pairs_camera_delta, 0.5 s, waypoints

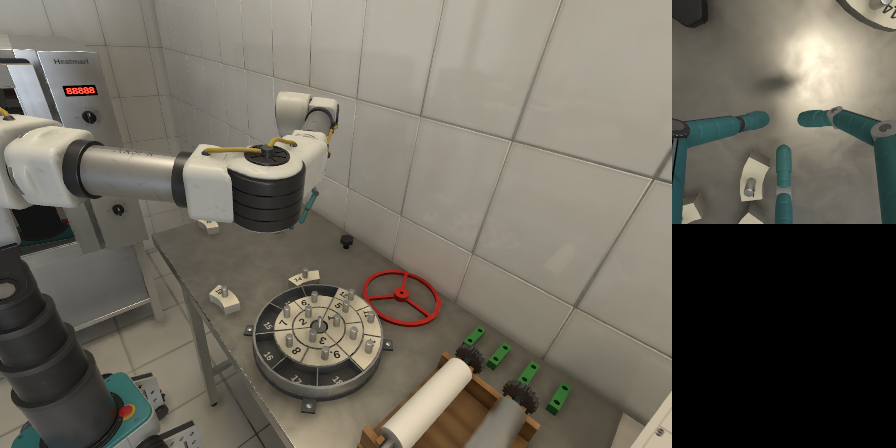R -117 -8 879, -7 85 52, -89 18 -42, 32, tips 0 -23 199, 19 11 199, -19 11 200. Base. Camera 543, 7 -86 -51

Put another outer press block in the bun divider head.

position x=-68 y=-42 z=+91 rotation rx=-0.8 ry=+4.2 rz=+2.3 grip=+1 thumb thumb_x=+0 thumb_y=+0 thumb_z=+0 index index_x=+0 index_y=+0 index_z=+0 middle middle_x=+0 middle_y=+0 middle_z=+0 | base forward=+0 left=+0 turn_left=+0.0
